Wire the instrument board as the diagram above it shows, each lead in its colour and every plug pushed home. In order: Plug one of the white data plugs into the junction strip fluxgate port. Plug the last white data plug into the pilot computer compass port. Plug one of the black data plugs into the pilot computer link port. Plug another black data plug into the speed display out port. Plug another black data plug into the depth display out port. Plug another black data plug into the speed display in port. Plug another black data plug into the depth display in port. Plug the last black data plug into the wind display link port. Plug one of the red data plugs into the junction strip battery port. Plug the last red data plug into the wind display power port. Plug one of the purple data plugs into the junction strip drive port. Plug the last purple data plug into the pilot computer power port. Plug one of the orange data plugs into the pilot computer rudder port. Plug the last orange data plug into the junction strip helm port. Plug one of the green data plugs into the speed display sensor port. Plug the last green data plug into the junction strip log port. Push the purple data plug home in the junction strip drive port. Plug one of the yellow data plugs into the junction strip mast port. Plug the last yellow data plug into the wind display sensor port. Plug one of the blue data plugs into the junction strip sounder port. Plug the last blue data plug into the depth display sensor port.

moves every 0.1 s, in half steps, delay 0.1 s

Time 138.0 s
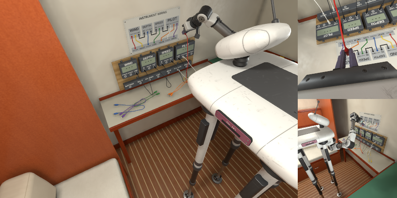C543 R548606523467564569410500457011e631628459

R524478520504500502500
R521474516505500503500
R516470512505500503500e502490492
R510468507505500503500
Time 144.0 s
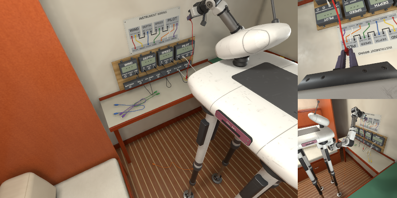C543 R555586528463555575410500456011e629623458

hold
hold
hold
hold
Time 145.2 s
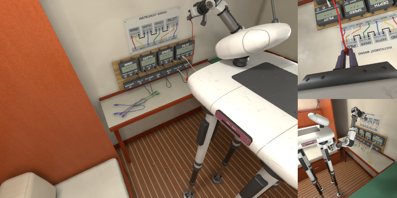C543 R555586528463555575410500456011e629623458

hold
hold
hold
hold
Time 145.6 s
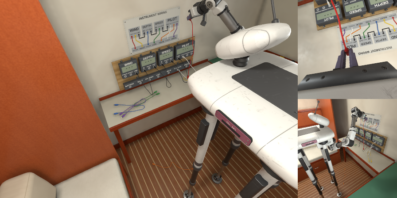C543 R555586528463555575410500456011e629623458

hold
hold
hold
hold
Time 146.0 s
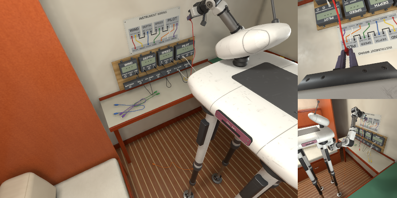C543 R555586528463555575410500456011e629623458

hold
hold
hold
hold
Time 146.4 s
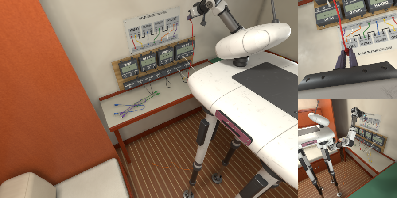C543 R555586528463555575410500456011e629623458

hold
hold
hold
hold
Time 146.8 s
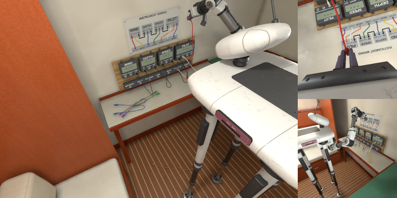C543 R555586528463555575410500456011e629623458

hold
hold
hold
hold
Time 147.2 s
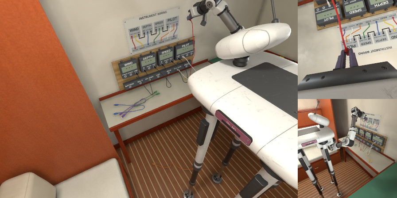C543 R555586528463555575410500456011e629623458

hold
R500514500496500498500e506502496
R498528499495500497500e508504497
R493522492
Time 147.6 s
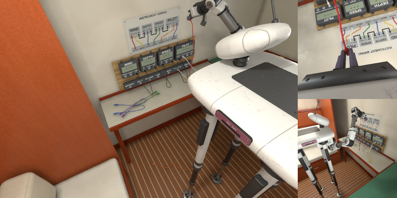C543 R555587528464556575410500456011e629623458

R485510484498500499500
R479500479
R479500479
R486500487
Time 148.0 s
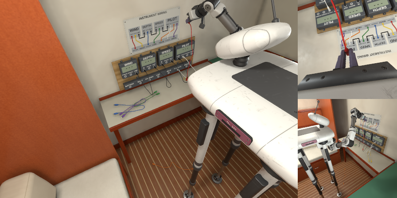C543 R552590525464557574410500457011e629623458

R492502494
R491518491
R485540484
R481562480e521526497
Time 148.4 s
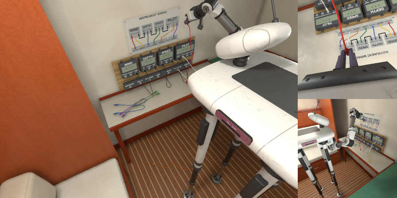C543 R550591523464557574410500456011e629623458

R478570481
R469558477
R454538470498500499500
R435524459e479478508
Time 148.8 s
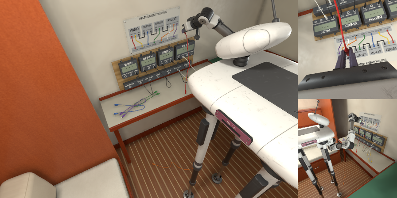C543 R545604519464557574410500457011e633629458

R420518449e460478523
R411514445e443480537
R405510442e432472537
R402512441496500498500e418472543
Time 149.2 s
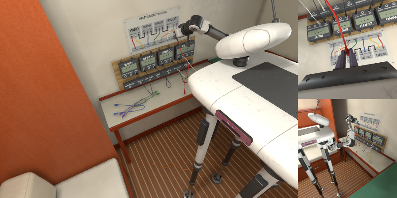C543 R529609509465558574410500457011e625625463

R403516439493500497500e411470538
R405530442487498494500e412466527
R411542445486498493500e407482534
R418556448487500494500e411496534
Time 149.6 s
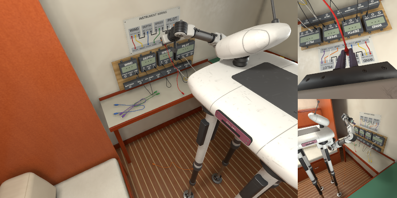C543 R511612498466561572410500457011e608618470

R423572453491500496500
R430578456493500497500
R434580456493498497500e426522531
R435586459493498497500e420532533
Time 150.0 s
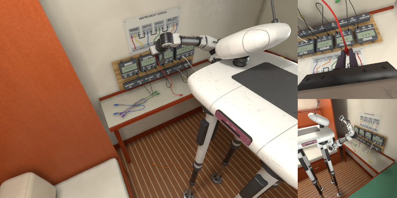C543 R492627486469568566410500457011e591617476

R436592461493500497500e428522522
R444594465493500497500
R449596467491500496500
R455602474491500496500e447528515
